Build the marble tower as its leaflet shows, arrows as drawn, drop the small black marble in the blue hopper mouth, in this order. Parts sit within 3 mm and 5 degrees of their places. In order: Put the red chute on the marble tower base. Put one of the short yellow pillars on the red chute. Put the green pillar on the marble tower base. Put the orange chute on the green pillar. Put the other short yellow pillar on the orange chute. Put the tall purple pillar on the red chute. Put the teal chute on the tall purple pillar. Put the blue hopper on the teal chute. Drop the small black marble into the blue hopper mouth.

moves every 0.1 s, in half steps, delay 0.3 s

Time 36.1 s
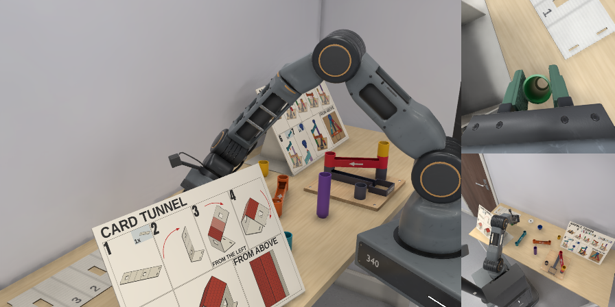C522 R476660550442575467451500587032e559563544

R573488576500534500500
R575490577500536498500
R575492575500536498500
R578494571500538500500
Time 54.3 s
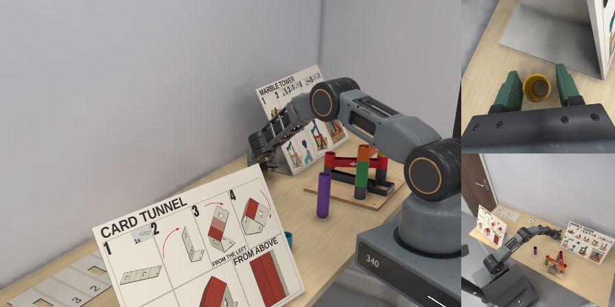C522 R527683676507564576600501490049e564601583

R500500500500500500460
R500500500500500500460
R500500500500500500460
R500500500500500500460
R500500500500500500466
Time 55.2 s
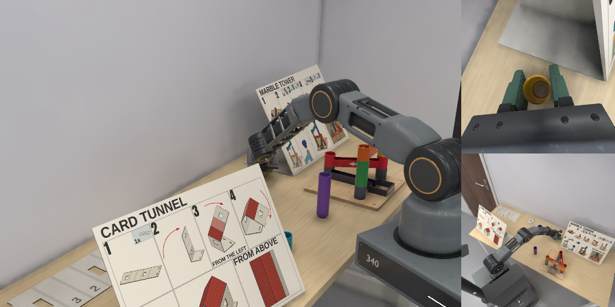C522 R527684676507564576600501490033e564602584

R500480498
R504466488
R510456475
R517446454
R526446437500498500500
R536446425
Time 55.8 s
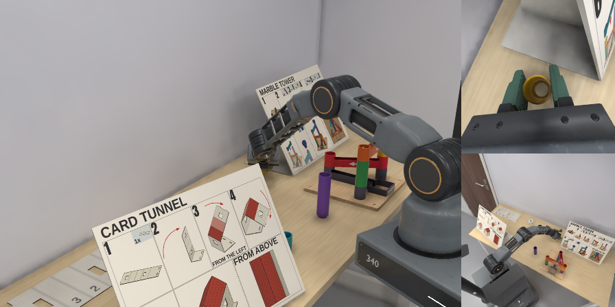C522 R527678675507564577600501490033e565594581

R543448420
R550448425498504500500
R561448433498506500500
R570448440500508500500
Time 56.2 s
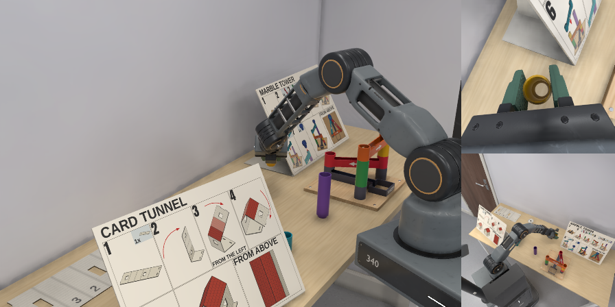C522 R533668662506564577600501492033e568579575

R575446447500510500500
R580446456500512498500
R584448465500514498500
R593448474498518500500
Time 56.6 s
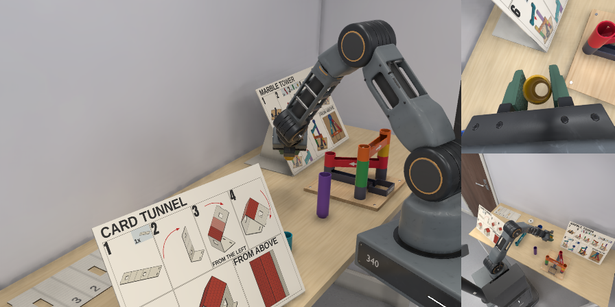C522 R548655645509564576599502487033e580558561

R594450482498520500500
R587460489500520500500
R572470495500518498500
R549482498500512498500
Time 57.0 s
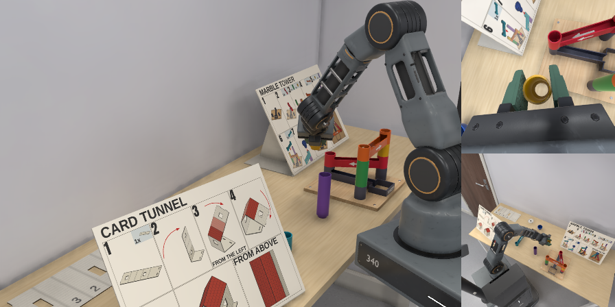C522 R567643638517564575597502476033e591549551

R529492498500508500500
R512498500
hold
R500500500
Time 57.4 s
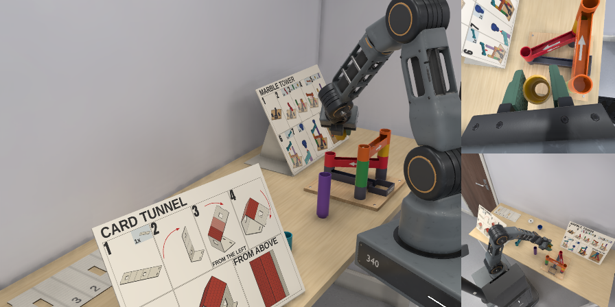C522 R581637637525564573594502466033e596546547

hold
R502500498
R509500495
R519500493
R536500487
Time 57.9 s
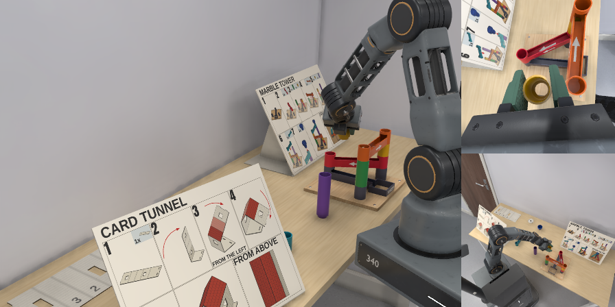C522 R582637637526564572594502465033e597546547

R549500481
R549502481
R539504484
R526508490
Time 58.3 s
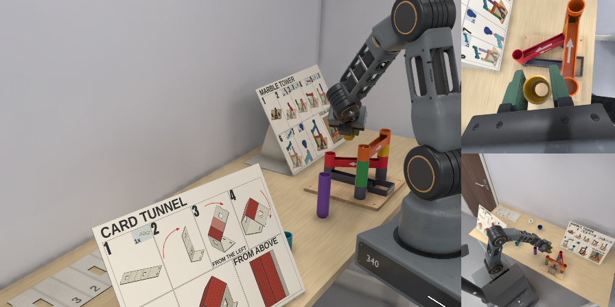C522 R588637635526564572594502465033e600545544

R513514494
R504516499
R500516500
R500516500
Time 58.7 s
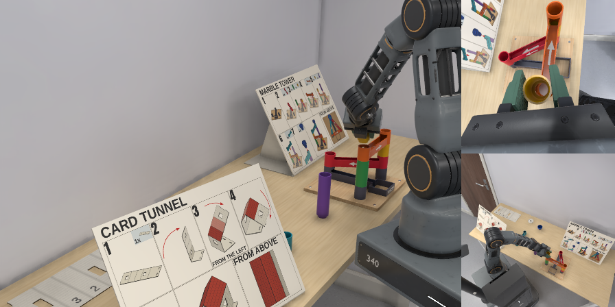C522 R596639632526564572594502465033e602544543

R500514500
R500510500
R500506500
hold
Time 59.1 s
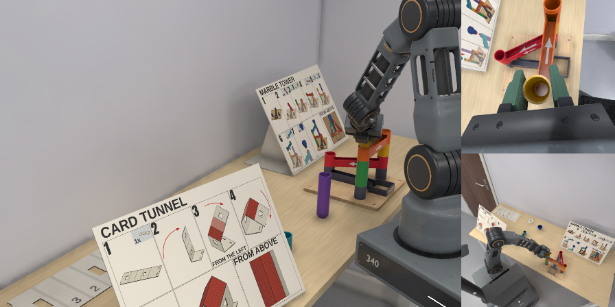C522 R596642632526564572593501465033e601545546

hold
R500502500500500500517
hold
hold
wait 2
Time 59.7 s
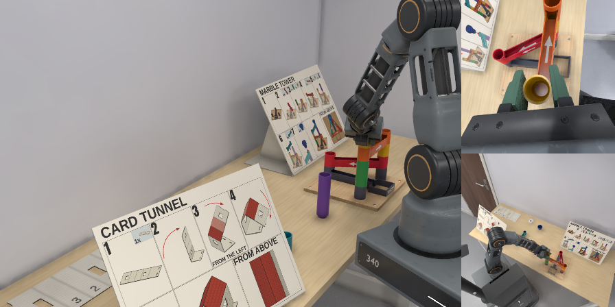C522 R596643632526564572593502465033e601545546

hold
hold
hold
R499498496
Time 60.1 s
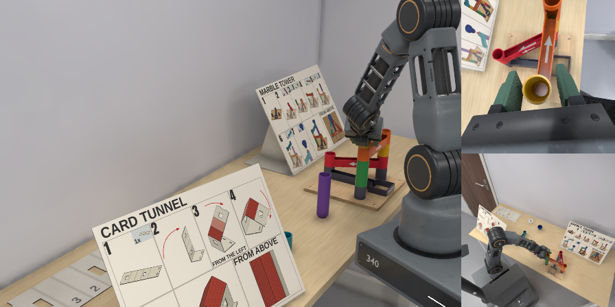C522 R596644632526564572593502465050e601545546

R496498489
R491494478
R487486468
R480480456500498500500
R471476453
R459478451498498500500
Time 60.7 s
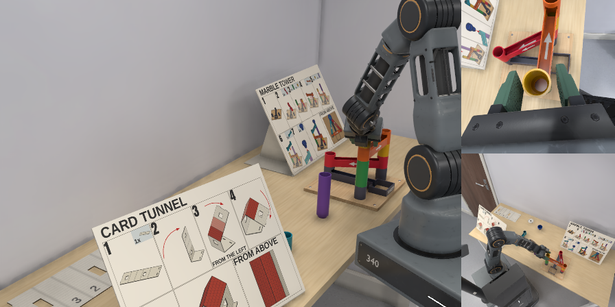C522 R595643628526564572593502465050e601544542

R445482451
R435496451498498502500
R429518448496498501500
R429538448
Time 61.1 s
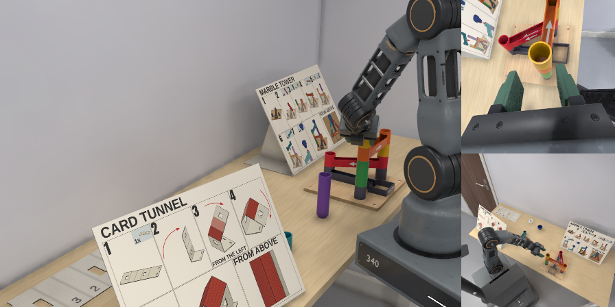C522 R587638617525564572594501466050e603542532

R432552453498500500500
R443558461498502500500
R456556473
R470546485498502502500
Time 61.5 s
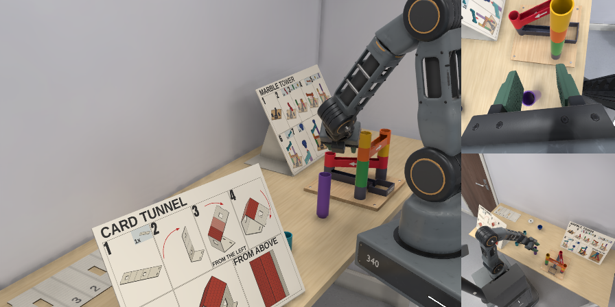C522 R572643606524566571594501467050e595544535

R485532494
R494518499
R498506500
R500502500
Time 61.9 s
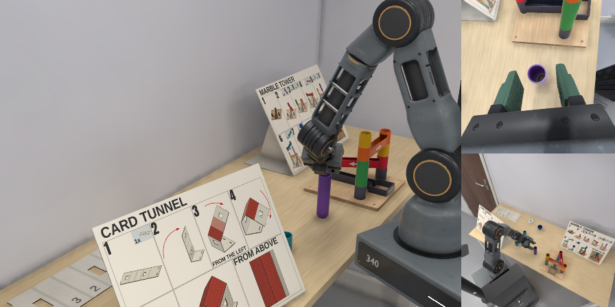C522 R563654601525567570594501465050e584548541

hold
R500500500500502500500
hold
hold
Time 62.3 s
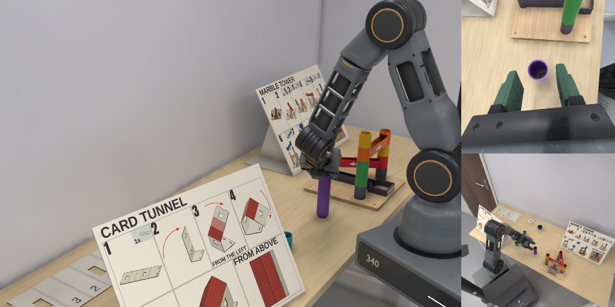C522 R563655601525567570594501465050e583548541

R501508504
R504518513
R509532522
R510540526
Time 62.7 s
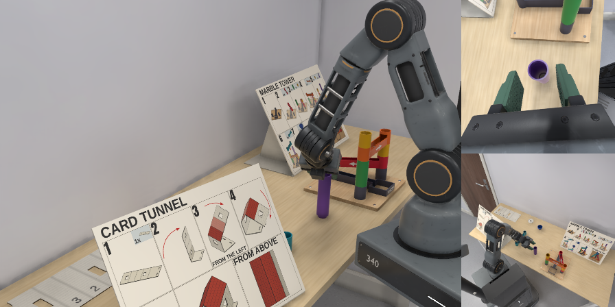C522 R563655601526567570593501465050e583548542

R508536524
R507530517
R505520509
R501510504
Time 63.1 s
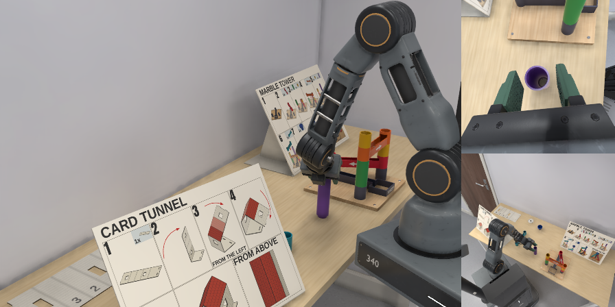C522 R564662605526567570593501464050e579552547

R500504502
R500502500
hold
R500500500500500500460
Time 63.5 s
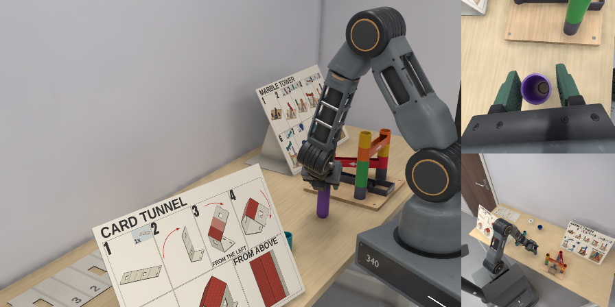C522 R565666608526567570593501464050e576555552

R500500500500500500460
R500500500500500500460
R500500500500500500460
R500500500500500500461
hold
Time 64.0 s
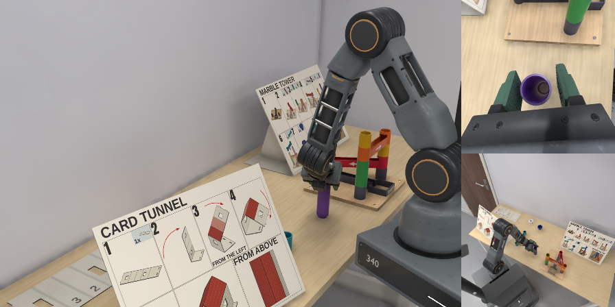C522 R565667608526567570593501464043e576555552

hold
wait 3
R500492500
R500482500500498500500
R501470506498494502500
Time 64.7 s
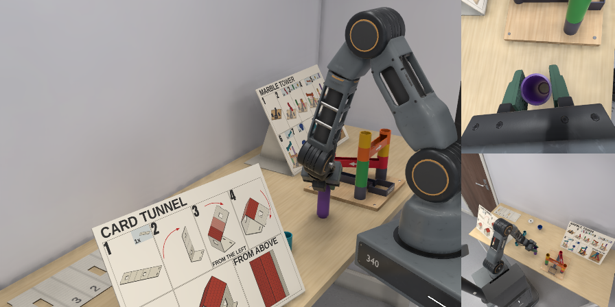C522 R565667608526567570593501464033e576555552

R501460516494488501500
R503454533490476502500
R504450549487466504500
R508450564485454504500
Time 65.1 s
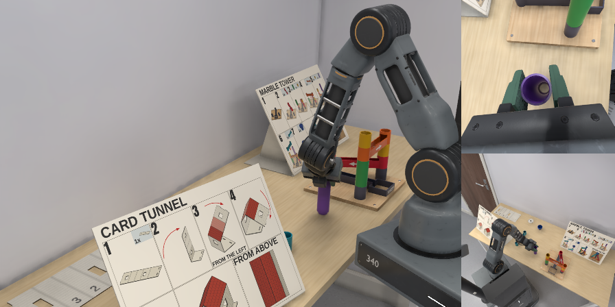C522 R565662609523568570595501468033e582551548

R509456570486448502500
R508466566490454500500
R506474554496462499500
R505480547498464498500
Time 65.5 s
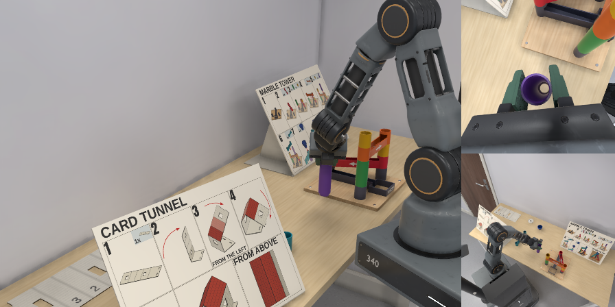C522 R567651621501575566600501497033e595546545

R507476556500460500500
R509470570504452503500
R510472568509452505500
R505476557517458511500
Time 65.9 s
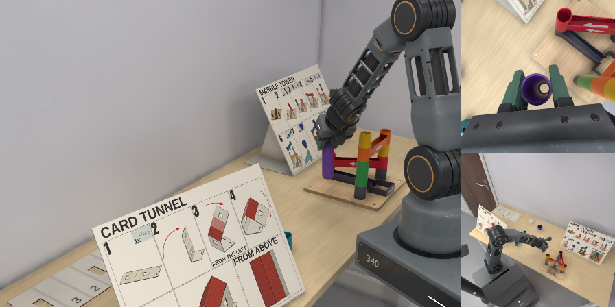C522 R568645633482577561596501528033e599546549

R501482543519470511500
R502490527515482508500
R500496514509490505500
R501498504
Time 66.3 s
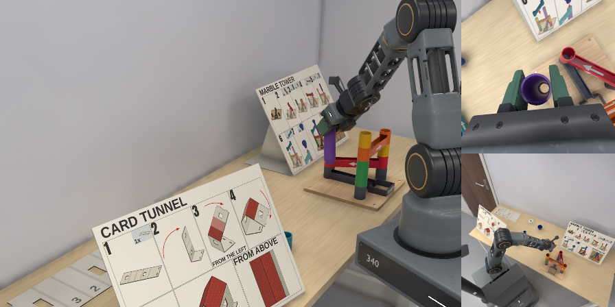C522 R570640647458570557581501558033e603549557

R500500500
hold
hold
hold
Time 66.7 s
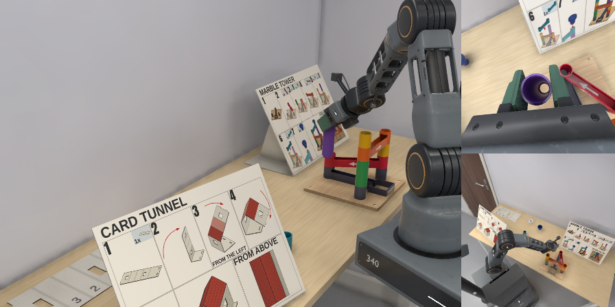C522 R570639650452565558577500564033e604550558

R504500511
R508500526
R514500543
R518500555
R517502557
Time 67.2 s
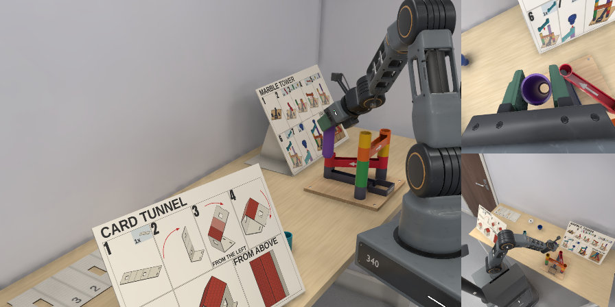C522 R571639652452566558577500564033e604551560

R517504549
R513506534
R507510519
R501514508
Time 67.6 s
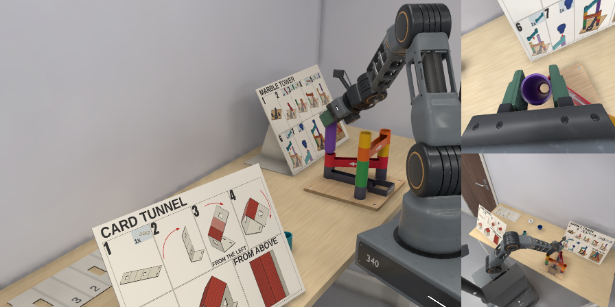C522 R574639663452566558577500564033e605556568

R500516502
R500516500
R500514500
R500510500
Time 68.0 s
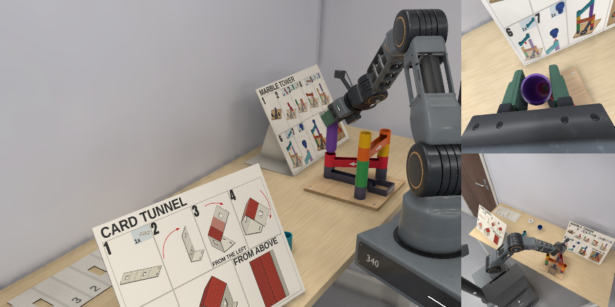C522 R575642667452566558577500563033e605558571

R500508500
hold
hold
R500504500498500500517
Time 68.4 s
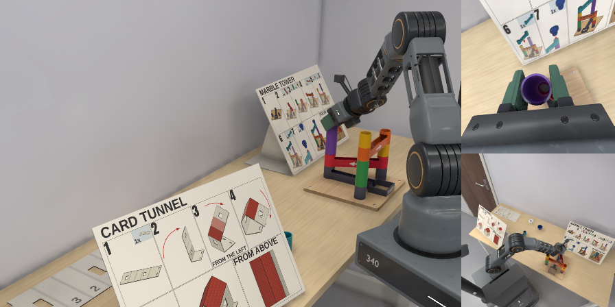C522 R575645667452566558577500563033e605559572

hold
hold
R500502498500500500500
hold
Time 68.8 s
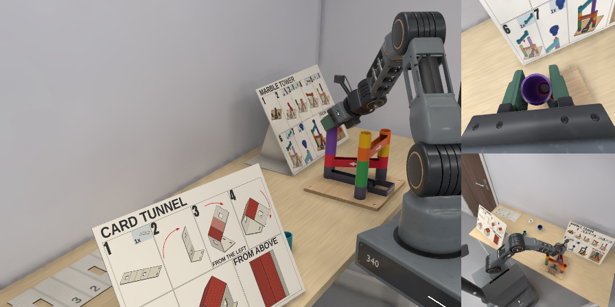C522 R575645667452566558577501563033e605560572

hold
hold
R503494496
R505484491
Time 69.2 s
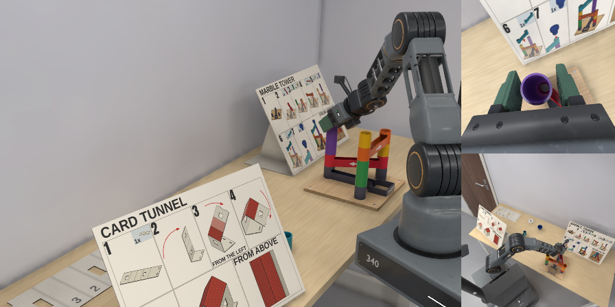C522 R575645667452566558577501563050e605560572

R512468486498496498500
R515452480496492497500
R510440475495482495500
R501434470489470490500
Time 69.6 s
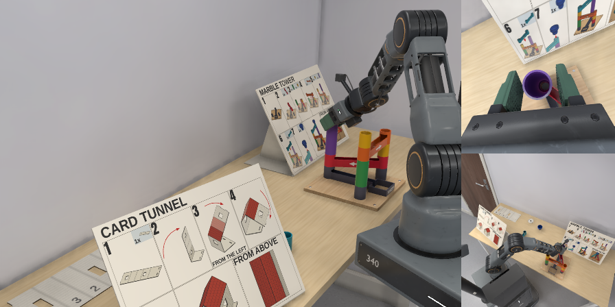C522 R577641665452566557576500565050e606557570

R488446460486458484500
R476462448485448479497
R465482436487444480500
R459494425489440480500
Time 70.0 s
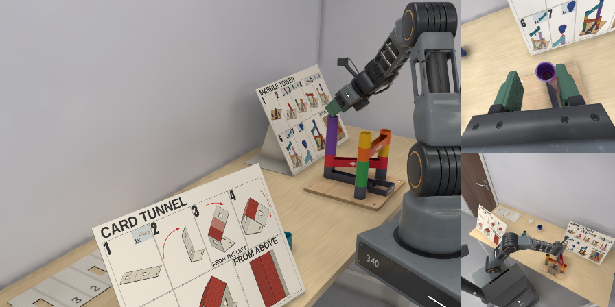C522 R577628658446574541561500580050e607552563

R456500420491438478500
R456502420494438477495
R457504422497438477500
R459502423499438480500
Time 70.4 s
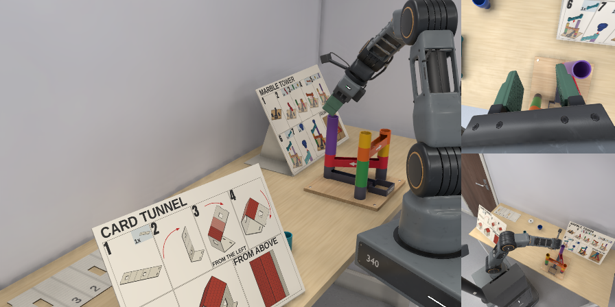C522 R570626644447584515527500596047e606551560

R461502427501440480500
R460502429505440479500
R462506431507440481500
R464508434509438483497
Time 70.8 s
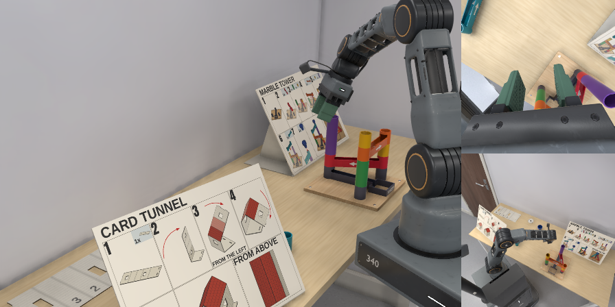C522 R561626627461592492480500598044e601549556

R465518436511438483500
R467528440515440484500
R468538444516442486500
R470546447516442490500
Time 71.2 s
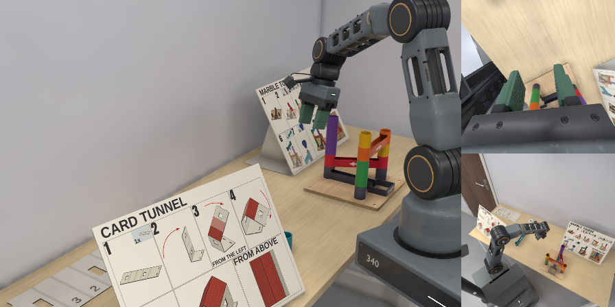C522 R552629610483598486433500575044e596547548

R470548449513440492500
R468548448513438494500
R466548446510438498500
R468548446508440499500
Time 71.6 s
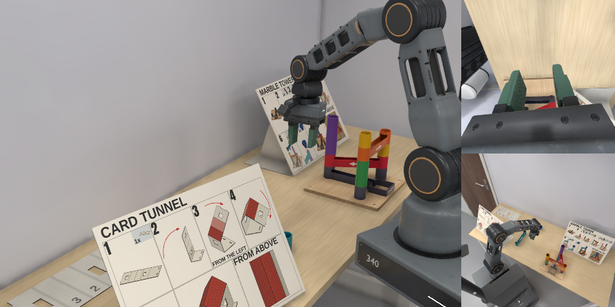C522 R546639598497600494407500537041e592546544

R468548446504438501500
R466550444500436502500
R466548446500438500500
R466548446500438500500
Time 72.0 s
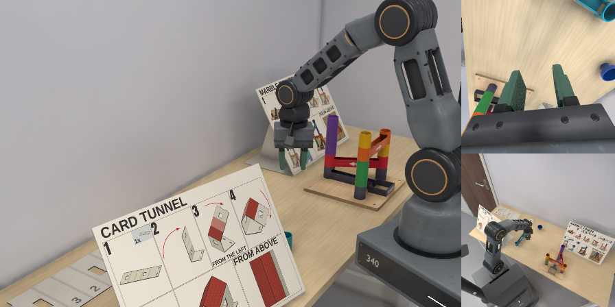C522 R538650586500600500401500489041e587547542

R466548444498438502500
R468548446498440502500
R473546453500448500500
R478544462500458500500
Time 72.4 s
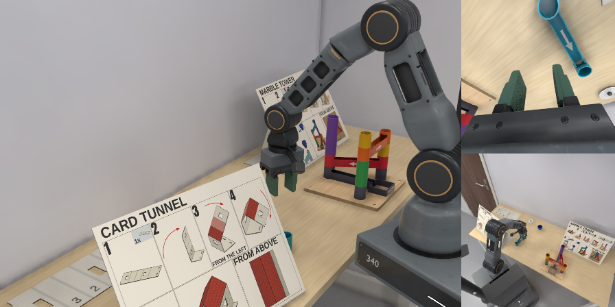C522 R530661574500600500417500444041e579550542

R485534477500472502500
R492522489500486502500
R497510495500494500500
R498502498
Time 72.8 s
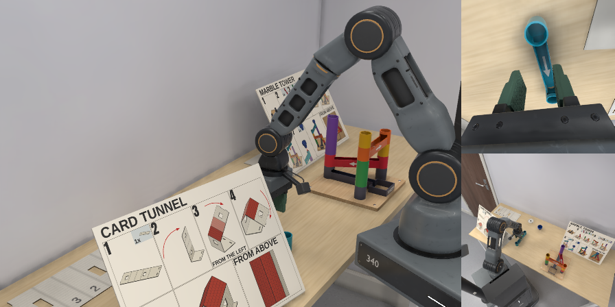C522 R525671566500600500440500420041e571554542

hold
hold
R498512502
R495528505500502500500
R491546509
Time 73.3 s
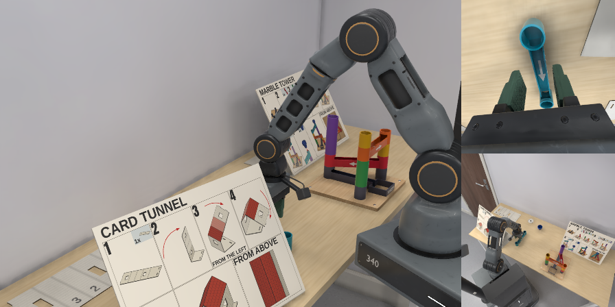C522 R525672565500600500443500418041e570554542

R486556510
R489552506
R493540505
R495526503
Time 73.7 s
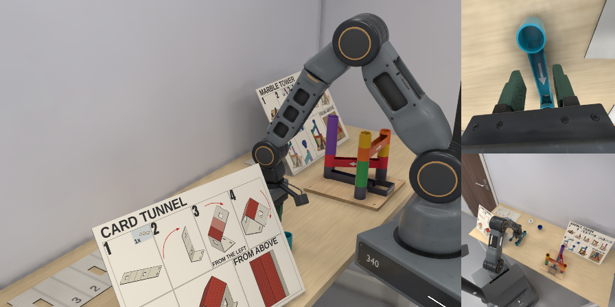C522 R523680566500600500442500419041e563560546

R498514502
R500506500
hold
hold
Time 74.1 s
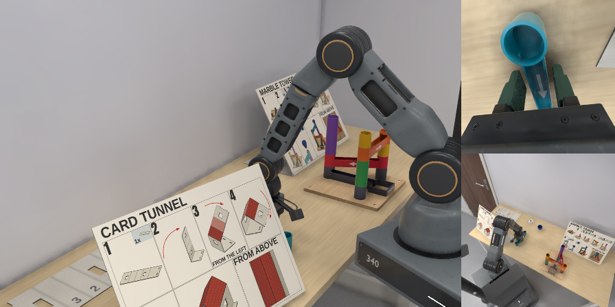C522 R522687567500600500442500419041e560564548

R500500500500500500460
hold
hold
hold
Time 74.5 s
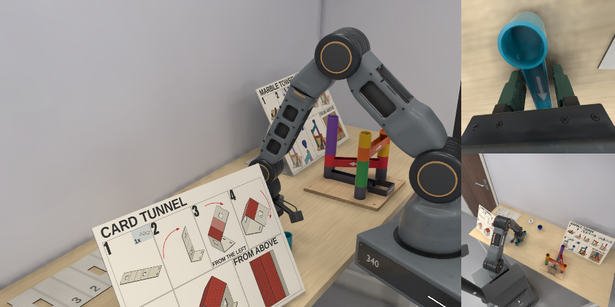C522 R522688567500600500442500419041e559565548

hold
hold
hold
hold
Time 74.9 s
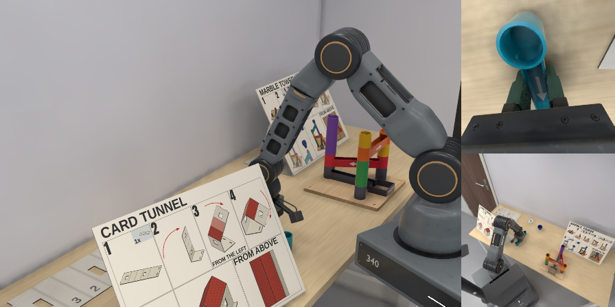C522 R522688567500600500442500419024e559565548

R500490500
R500480500500502500500
R505468505500508500500
R510460512498516500500
R517456521498532500500
R524456528500546500500
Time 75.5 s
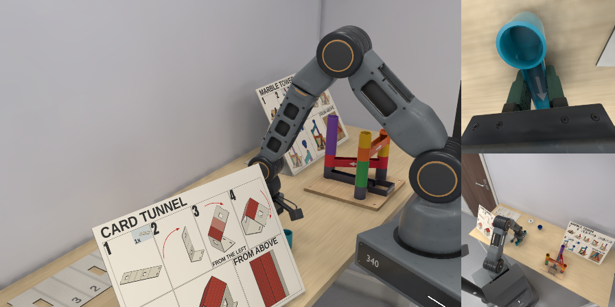C522 R522686567500600500441500419024e560564547

R529460535502554500500
R533464537500558498500
R534466540500562498500
R534468540500562500500
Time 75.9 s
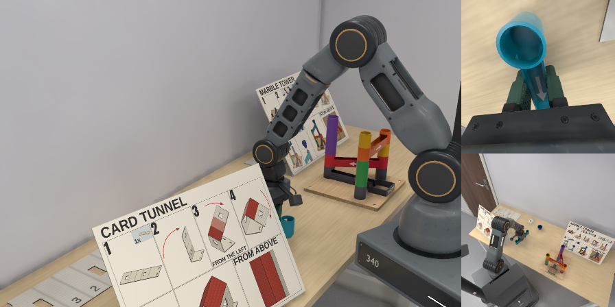C522 R526675573499600500421499439024e570557547

R534466540500562500500
R532466539500562500500
R532466539500562498500
R534466540500562498500
